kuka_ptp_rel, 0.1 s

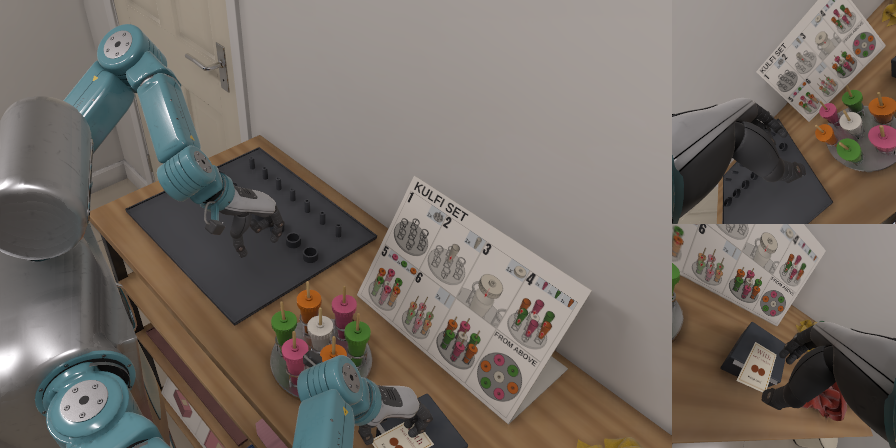R joints 101 76 -103 131 50 -71 75, 444 -318 150, 0 0 -100, 98 -19 0, 55, tips 15 12 124, 21 82 125, 4 82 126. L joints 130 23 -103 128 81 -84 111, 395 58 272, 0 0 -100, -99 -11 0, 32, tips 15 -14 125, 16 -79 126, 7 -44 74. Torso joints 338. Base. Camera 99 -749 1083, 37 65 -67, 87 -49 1

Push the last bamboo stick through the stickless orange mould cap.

END
